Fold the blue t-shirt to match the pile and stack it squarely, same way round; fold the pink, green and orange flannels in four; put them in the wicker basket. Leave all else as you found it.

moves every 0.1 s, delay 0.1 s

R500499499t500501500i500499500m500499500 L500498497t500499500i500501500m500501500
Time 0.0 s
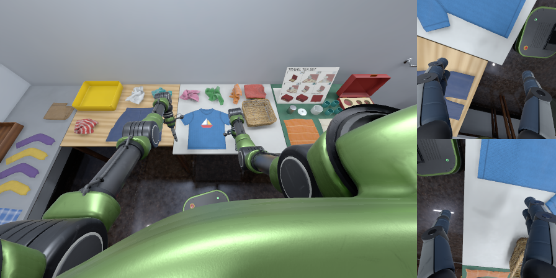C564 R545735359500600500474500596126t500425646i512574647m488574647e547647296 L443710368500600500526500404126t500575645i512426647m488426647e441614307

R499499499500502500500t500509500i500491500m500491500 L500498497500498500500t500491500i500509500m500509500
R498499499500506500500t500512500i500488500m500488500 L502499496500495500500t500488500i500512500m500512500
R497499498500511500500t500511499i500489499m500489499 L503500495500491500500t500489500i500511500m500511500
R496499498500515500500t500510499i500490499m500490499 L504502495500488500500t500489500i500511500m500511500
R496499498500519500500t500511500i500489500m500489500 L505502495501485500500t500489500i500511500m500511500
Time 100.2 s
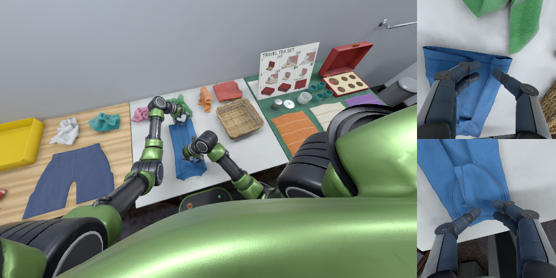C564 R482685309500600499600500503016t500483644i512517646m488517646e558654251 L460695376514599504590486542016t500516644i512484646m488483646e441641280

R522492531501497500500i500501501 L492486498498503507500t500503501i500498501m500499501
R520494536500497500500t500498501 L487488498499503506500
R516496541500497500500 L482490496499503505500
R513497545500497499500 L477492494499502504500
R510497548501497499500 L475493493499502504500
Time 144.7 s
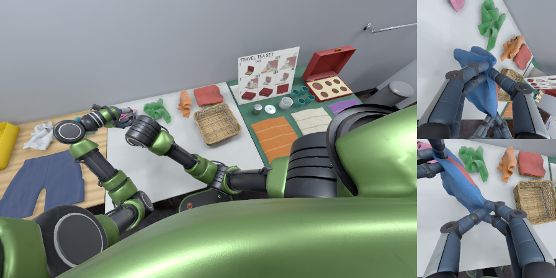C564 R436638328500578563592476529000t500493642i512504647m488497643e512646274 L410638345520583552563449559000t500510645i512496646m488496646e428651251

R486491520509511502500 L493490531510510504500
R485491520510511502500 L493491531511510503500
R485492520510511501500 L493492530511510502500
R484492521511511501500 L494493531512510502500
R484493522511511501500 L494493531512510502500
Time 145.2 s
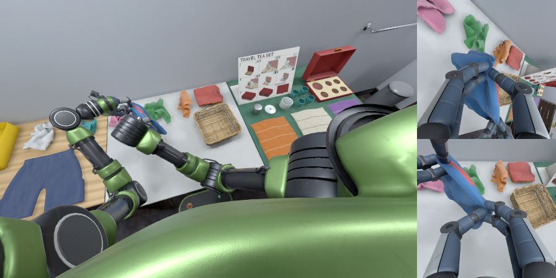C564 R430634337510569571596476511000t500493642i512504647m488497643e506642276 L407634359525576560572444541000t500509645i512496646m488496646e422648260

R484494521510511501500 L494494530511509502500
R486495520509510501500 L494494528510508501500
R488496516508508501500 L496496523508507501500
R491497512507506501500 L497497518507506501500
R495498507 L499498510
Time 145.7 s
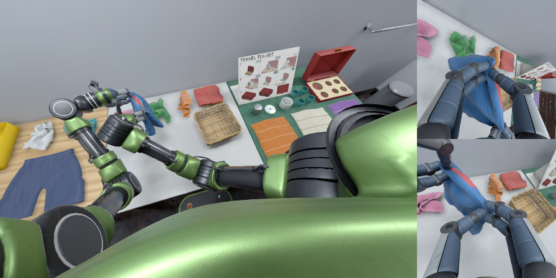C564 R424632346521560578597476493000t500493642i512504647m488497643e499638277 L404632371531568567577441523000t500509645i512496646m488496646e418644267

hold
hold
hold
hold
hold
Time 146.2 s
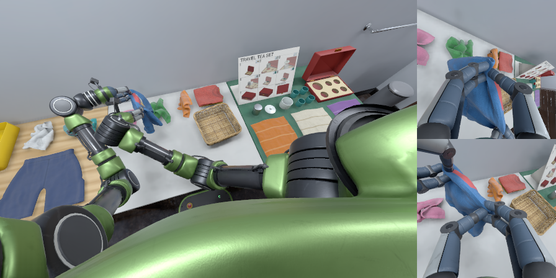C564 R422632348522558579597477490000t500493642i512504647m488497643e499638277 L404632373533566568578441520000t500509645i512496646m488496646e417643268

hold
hold
B503500496
B511501484
B523502466
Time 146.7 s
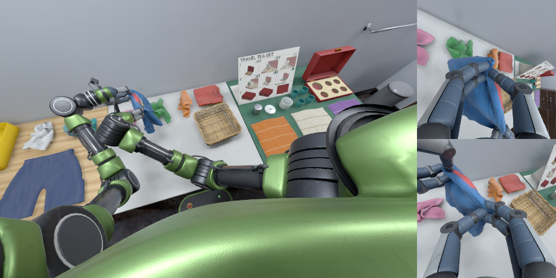C564 R422632348522557579597477490000t500493642i512504647m488497643e499638279 L404631373532566568578441520000t500509645i512496646m488496646e417643270

L501501504 B534502450
B542502439
R501501504 B546502433
B547502432
B542501438
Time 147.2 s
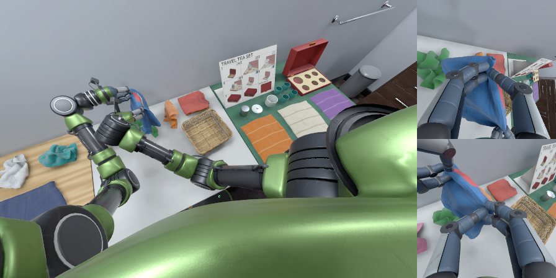C564 R423632348522558579597476491000t500493642i512504647m488497643e500638279 L404632373533566568578441520000t500509645i512496646m488496646e418643272

B534501449
B524501464
B512501481
hold
hold
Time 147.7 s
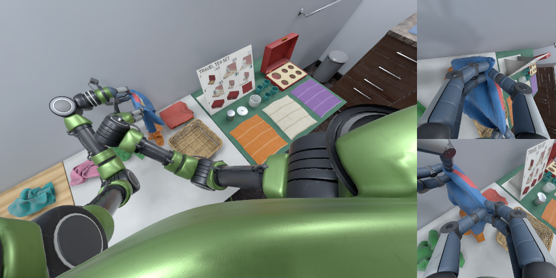C564 R423632347522558579597477491000t500493642i512504647m488497643e499638275 L404632372532566568578441520000t500509645i512496646m488496646e417643266

hold
hold
hold
hold
hold
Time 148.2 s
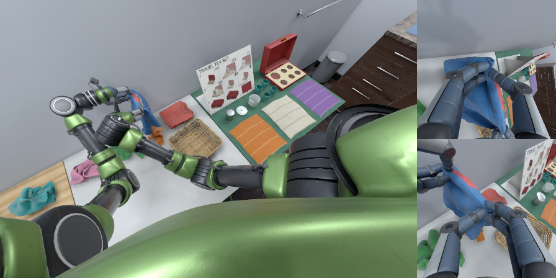C564 R423632348522558579597476490000t500493642i512504647m488497643e499638277 L404632373533566568578441520000t500509645i512496646m488496646e417643268

hold
hold
hold
hold
hold
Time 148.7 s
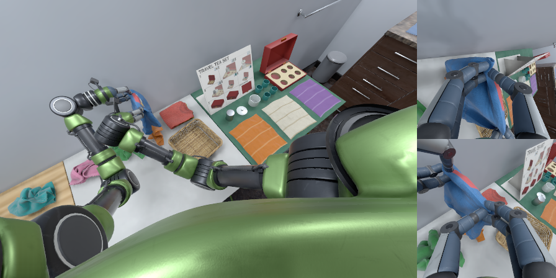C564 R422632348522558579597477491000t500493642i512504647m488497643e499638277 L404632373532566568578441520000t500509645i512496646m488496646e417643268

hold
hold
hold
hold
hold
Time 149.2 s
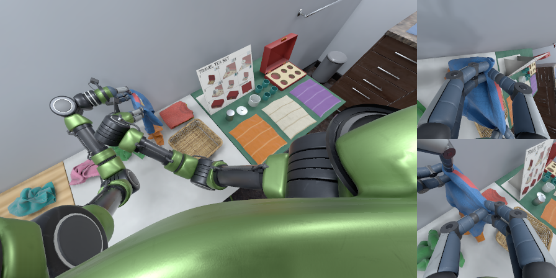C564 R422632348522558579597477491000t500493642i512504647m488497643e499638277 L404632373532566568578441520000t500509645i512496646m488496646e417643268

hold
hold
hold
hold
hold
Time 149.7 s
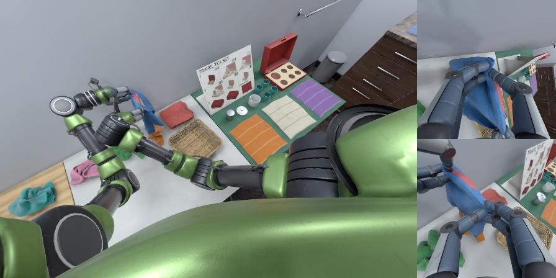C564 R422632348522558579597477491000t500493642i512504647m488497643e499638277 L404632373533566568578441520000t500509645i512496646m488496646e417643268

hold
hold
hold
hold
hold
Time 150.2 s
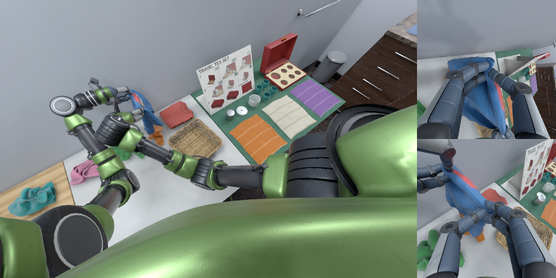C564 R422632348522558579597477491000t500493642i512504647m488497643e499638277 L404632373532566568578441520000t500509645i512496646m488496646e417643268

hold
hold
hold
hold
hold
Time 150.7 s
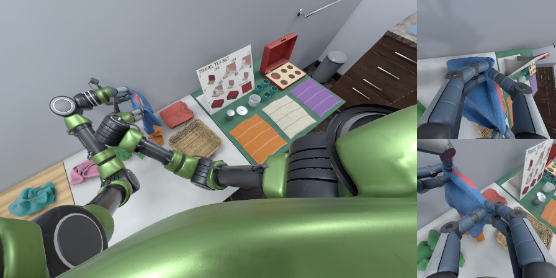C564 R422632348522558579597477491000t500493642i512504647m488497643e499638277 L404632373532566568578441520000t500509645i512496646m488496646e417643268

hold
hold
hold
hold
hold
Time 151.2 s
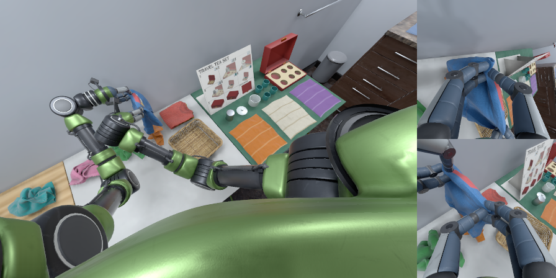C564 R422632348522558579597477491000t500493642i512504647m488497643e499638277 L404632373532566568578441520000t500509645i512496646m488496646e417643268

hold
hold
hold
R505499502 L505499502
R508499506 L509499506
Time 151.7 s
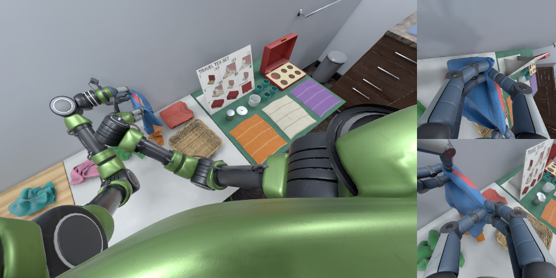C564 R423632348522558579597477491000t500493642i512504647m488497643e499638277 L404632373532566568578441520000t500509645i512496646m488496646e417643268

R514500511501500499500 L514499512501500499500
R518500515 L517500516
R521500519501501499500 L520500519501500499500
R523500521501501499500 L523500520501501499500
R524501521502501499500 L524500521502501499500
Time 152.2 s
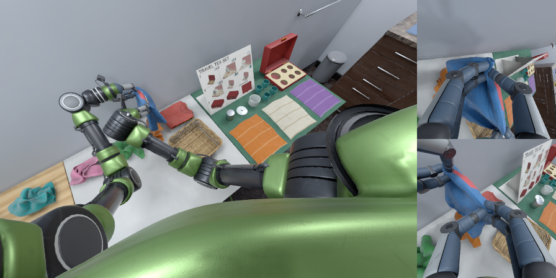C564 R429632355523557579596475490000t500493642i512504647m488497643e502639279 L411632380534565568577440519000t500509645i512496646m488496646e419642271

R524501521 L525501521
R525501520502501499500 L525501521502500499500
R525501520501501498500 L525501521501500498500
R525501520501501498500 L525502520501500498500
R525502520501501498500 L525502520502500498500
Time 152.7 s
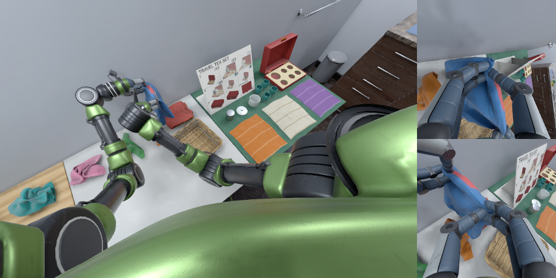C564 R439633364525555580596474488000t500493642i512504647m488497643e508642282 L421633389536563569576438518000t500509645i512496646m488496646e422641275

R526502520 L525502520
R526502520502500499500 L526501520502501499500
R526502519 L526501519
R526502519 L527502519
R527502519 L527503519
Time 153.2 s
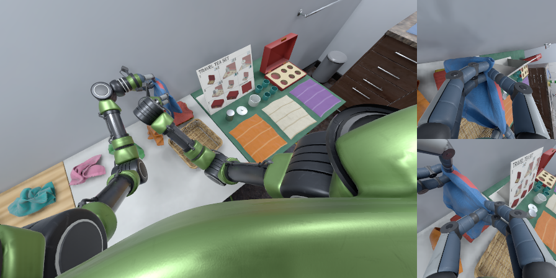C564 R449634372526553581595472488000t500493642i512504647m488497643e514644283 L431634397537561570575436516000t500509645i512496646m488496646e426639279

R527502519 L527502519
R528503519 L527502519
R527503519 L527503519
R527504519 L527504518
R527504518 L526504518
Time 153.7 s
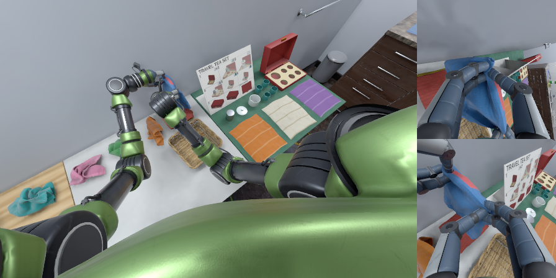C564 R460636381526553581595472488000t500493642i512504647m488497643e519646285 L442636406537561570575436516000t500509645i512496646m488496646e429637283

R526505518 L526504518
R526505517 L526505517
R525506517 L525506517
R526507517 L526507517
R526510517 L526510517
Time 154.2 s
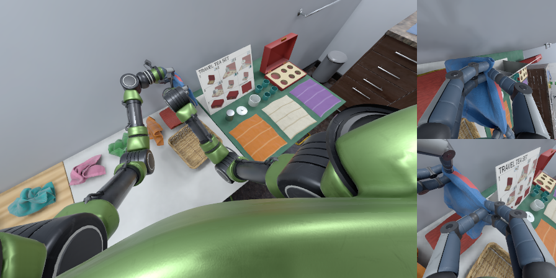C564 R471638388526553581595472488000t500493642i512504647m488497643e524647286 L452638413537561570575436516000t500509645i512496646m488496646e433634288

R527513517 L527513517
R525516516 L525516516
R522519514 L522519514
R517522510 L516521510
R511523506 L511522506
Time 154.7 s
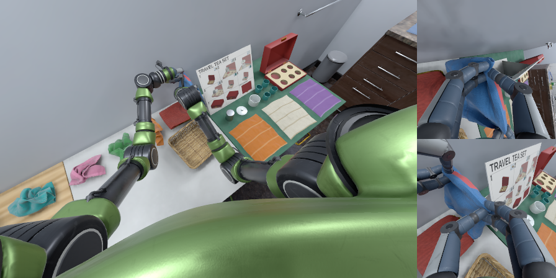C564 R480646395526553581595472488000t500493642i512504647m488497643e530649285 L462646420537561570575436516000t500509645i512496646m488496646e437631292

R507524503 L506525503
R503526501 L503525501
R502523500 L502523500
R501519500 L501519499
R501511499 L501512499
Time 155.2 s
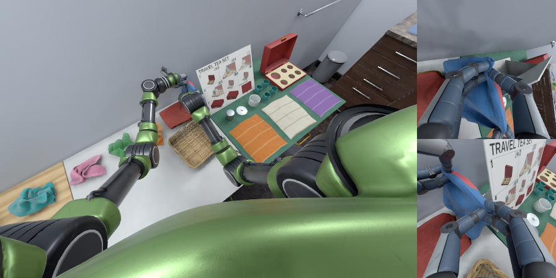C564 R482656396526553581595472487000t500493642i512504647m488497643e533650283 L464656421537561570575436516000t500509645i512496646m488496646e438631293

hold
hold
hold
hold
hold
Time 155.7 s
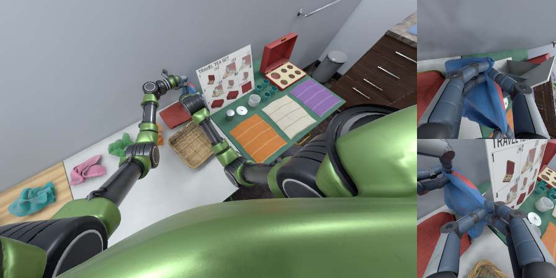C564 R482657396526553581595472488000t500493642i512504647m488497643e533651282 L464657421537561570575436516000t500509645i512496646m488496646e438630293

R500499499
hold
hold
hold
hold
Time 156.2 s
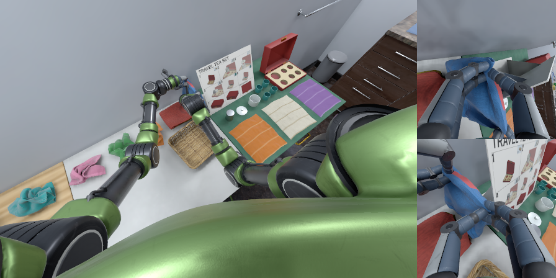C564 R482657396526553581595472488000t500493642i512504647m488497643e533651282 L464657421537561570575436516000t500509645i512496646m488496646e438630293

hold
R500499498
R500500495 L501500496
R501501492 L501501492
R501503488 L501503488
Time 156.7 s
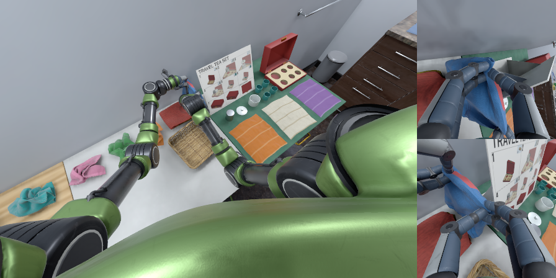C564 R482657395526553581595472488000t500493642i512504647m488497643e533651282 L464658421537561570575436516000t500509645i512496646m488496646e438631292

R500503486 L500503486
R497504486 L497504486
R493504487 L493504487
R489504489 L488504489
R485504489 L485504489
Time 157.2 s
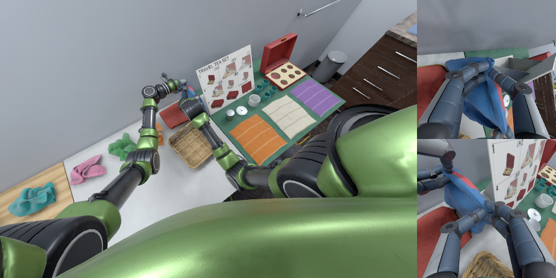C564 R480659390526553581595472488000t500493642i512504647m488497643e534652279 L462660416537561570575436516000t500509645i512496646m488496646e437635288

R483504489 L484504489
R483503488 L484503489
R484504488 L484504489
R485505489 L485504489
R486506490499500500500 L486505490499500500500
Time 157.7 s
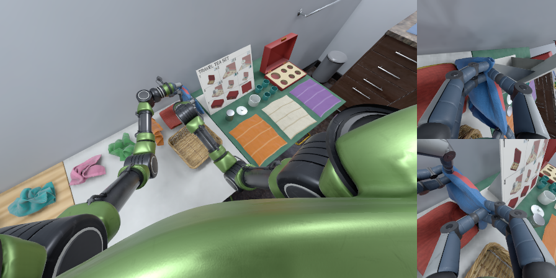C564 R474662386526553581595472488000t500493642i512504647m488497643e532652278 L455662411537561570575436516000t500509645i512496646m488496646e435638284

R486506491 L486507491
R486508491499501499500 L486508491
R487509491 L486509491499500499500
R487510491 L487510491
R487510491499500500500 L487510491499501499500
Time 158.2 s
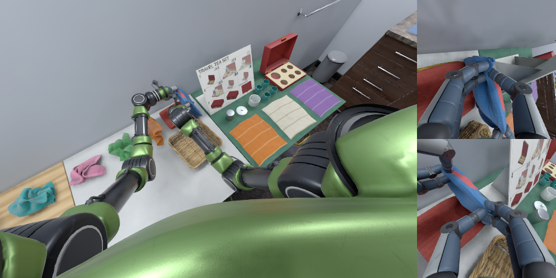C564 R468665383527553580595471487000t500493642i512504647m488497643e530651278 L449665408538562569575436517000t500509645i512496646m488496646e433639282

R487511491 L487511491
R488512491499500500500 L488511492
R489512492 L488512493
R490511493 L490511494499500500500
R491510494499500500500 L492510495
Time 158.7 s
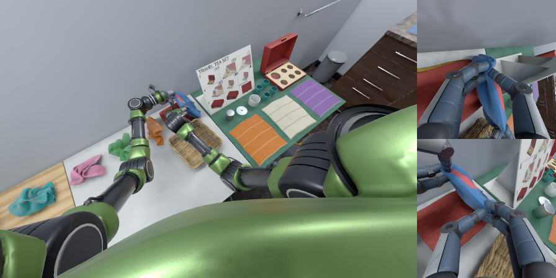C564 R462670380528554579595471487000t500493642i512504647m488497643e528651278 L444671405539562568575435517000t500509645i512496646m488496646e431639280

R493508496 L494508495
hold
L498502498
hold
hold
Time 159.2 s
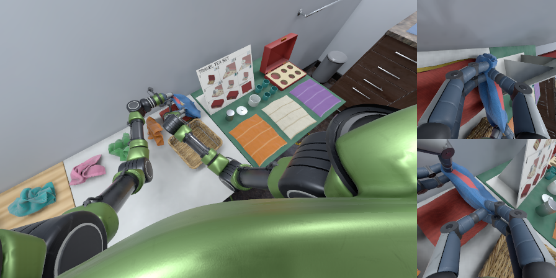C564 R460673379528555579595471487000t500493642i512504647m488497643e527650278 L442673404539563568575436517000t500509645i512496646m488496646e430640280

hold
hold
hold
R502500499
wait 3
R498500498 L499500498
R496501496 L496501497
R493503495 L493503495
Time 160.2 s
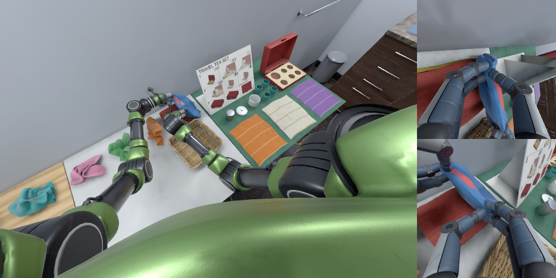C564 R460673379528555579595471487000t500493642i512504647m488497643e527650278 L442673404538563568575436517000t500509645i512496646m488496646e430640280

R491505493500501500500 L491505494500501499500
R488507492 L489507493
R487507492 L488507492
R487508492499500499500 L487507492499500500500
R487508492 L487508492
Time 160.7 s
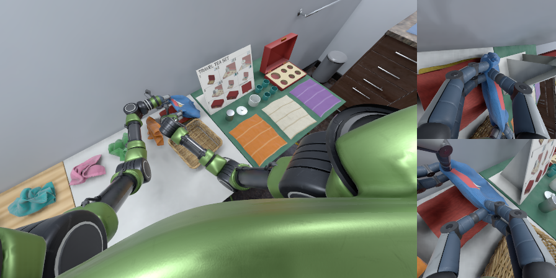C564 R455676376529555579594470486000t500493642i512504647m488497643e525650278 L437676401540562567574435517000t500509645i512496646m488496646e428640279

R488508492 L488509492
R488509492 L488509492
R488509492 L488509492
R488509492 L488509492
R488509492 L488509492499500499500
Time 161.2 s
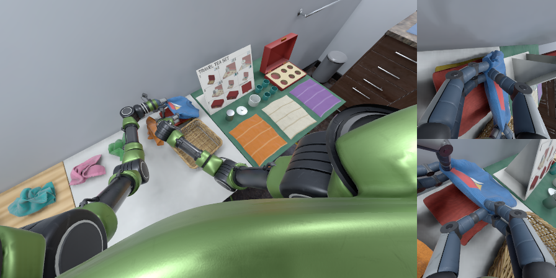C564 R450680373529555578594469487000t500493642i512504647m488497643e522649278 L432680398539563567574435517000t500509645i512496646m488496646e426640278

R489509492499500500500 L488509492
R489510491 L489509492
R489510492 L489510492500501500500
R489510492 L489510492
R490510492 L489510492
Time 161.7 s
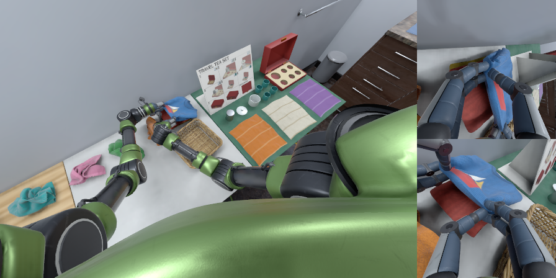C564 R445685370529556578594469487000t500493642i512504647m488497643e519647279 L426685395541563566574435517000t500509645i512496646m488496646e423639278

R490510492500501500500 L490510493499500500500
R491510493 L491509493
R493508494 L493507494
R495506495499500500500 L495506495
R497503497
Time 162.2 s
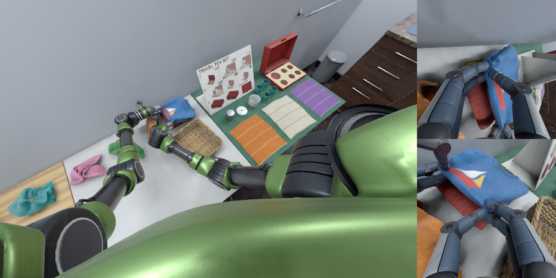C564 R441689368530556577594468486000t500493642i512504647m488497643e516646279 L422689393541564566573434518000t500509645i512496646m488496646e422639278

hold
hold
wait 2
R500499498 L500499498
R499500497 L498499497
R497500495 L497500495
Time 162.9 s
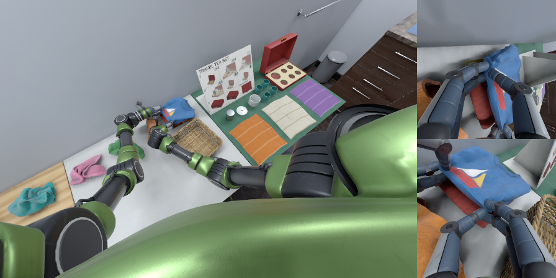C564 R440689367530556577594468486000t500493642i512504647m488497643e515646279 L422689392541564566573435518000t500509645i512496646m488496646e421639278

R496500494 L496500494
R496500494 L495501494
R496501494 L495501494
R496503494 L495502494
R496504494499500500500 L496503495
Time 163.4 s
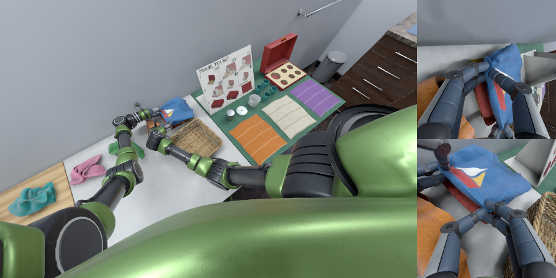C564 R438690365530556577594468486000t500493642i512504647m488497643e514646279 L419690390541564566573435518000t500509645i512496646m488496646e421639277

R497504495 L497503496
R498502497499501499500 L499503497
R499501498
L501500498
R501500499500500500500
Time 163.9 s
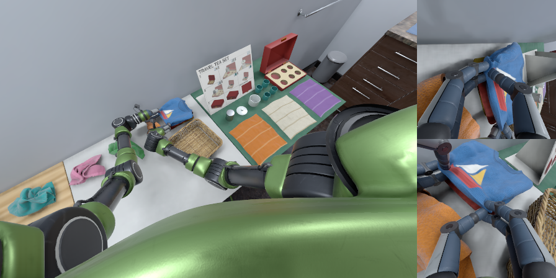C564 R437691364531557576593467486000t500493642i512504647m488497643e512645279 L418692389541564566573435518000t500509645i512496646m488496646e420639276

hold
L501499499
hold
R502499499 L501499499
R503500498501500501500 L502499498
R504500496 L504499497
R504500496501499501500 L505500496
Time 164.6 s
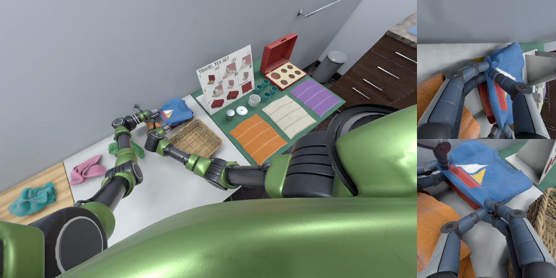C564 R437692364531557576594468486000t500493642i512504647m488497643e513645278 L419692389541564566573435518000t500509645i512496646m488496646e421640276

R503499496
hold
hold
L501499499
hold
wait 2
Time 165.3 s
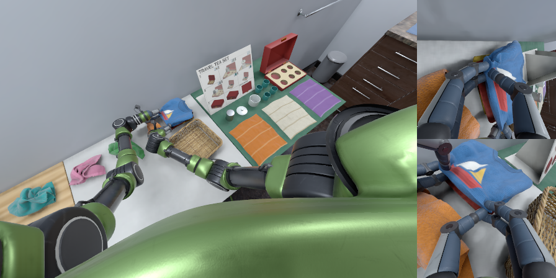C564 R438692363530557577594468487000t500493642i512504647m488497643e514646278 L419692388541564566573435518000t500509645i512496646m488496646e421641275

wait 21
R502499499t500520489i500478488m500487492 L502498499t500474485i500520489m500520489
R503499499t500511494i500488493m500497497 L503497499t500484491i500510494m500510494
R504498499t500493501i500508498m500516502 L503497499t500503498i500491499m500491499
R504498499t500480503i500520500m500527503 L503497499t500518501i500479501m500479501
R504498498t500476504i500524500m500523503 L503497500t500521502i500476501m500477501
R504498498t500483502i500518501m500518502 L503497500
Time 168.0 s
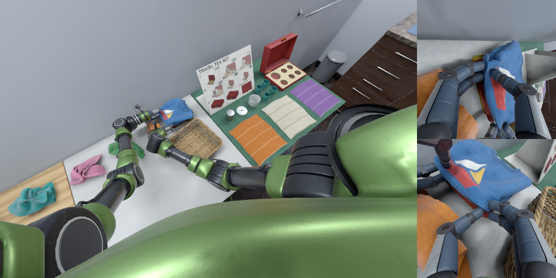C564 R439691363530557577594468487025t500477645i512520646m488518646e515646277 L420691388541564566574435518026t500523645i512479646m488479647e422641274

R504498499t500494500i500508500 L503496500t500507500i500492500m500492500
R504498499t500499500 L503496499t500502500i500498500m500498500
R504498499
R504498499 L503497499
R504498499 L503497499t500499500
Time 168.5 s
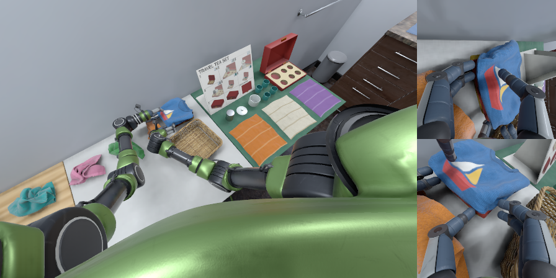C564 R440691362530557577594468487040t500471645i512528646m488527647e516647277 L421690388541564566573435518041t500530645i512472646m488472647e422641274

R504498499 L503497499
L503497499
R503498498 L502497499
R501498496500500501500 L499497497
R498498493499500502500 L494497493
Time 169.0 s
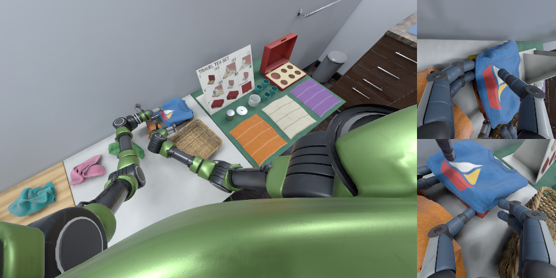C564 R441690362530557577594468487040t500471645i512528646m488527647e517647276 L421689388541564566574435518040t500529645i512472646m488472647e423642273

R494496490498499503500 L489496489
R493494488497499503500 L484494485
R494492487496498504500 L482492483
R496491488495498504500 L480491481
R499489488494497504500 L481490481
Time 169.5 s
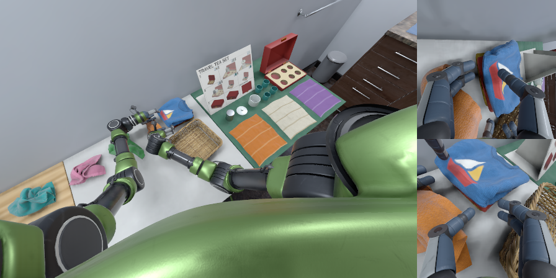C564 R438688358526561575596472490040t500471645i512528646m488527647e518648275 L415687382541564566573435518040t500529645i512472646m488472647e421643269

R501487489493497504500 L481488481
R503484489492497504500 L482485481
R504482489492496503500 L483484481
R505479489492496503500 L484482480
R506478489492496503500 L485480481
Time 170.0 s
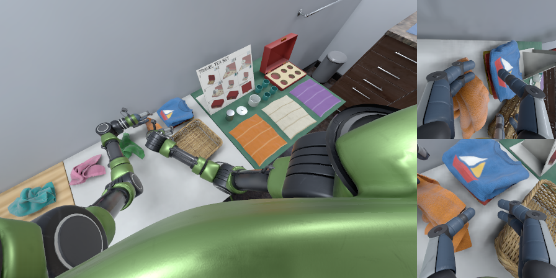C564 R438682353519570569597477498040t500471645i512528646m488527647e521649274 L407682375541564566573435518040t500529645i512472646m488472647e420645264

R507478489492497504500 L486479482
R507478489492497503500 L489479483
R507480491494498503500 L491482486
R506483493495498502500 L494485489
R504489496 L496490493
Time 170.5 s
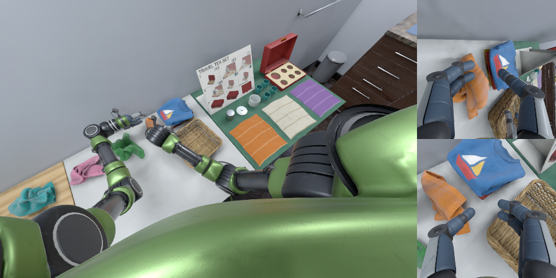C564 R441674349512578562598481504040t500471645i512528646m488527647e524650274 L401674368541564566574435518040t500529645i512472646m488472647e420647261

hold
R501498499
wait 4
L502499500
hold
hold
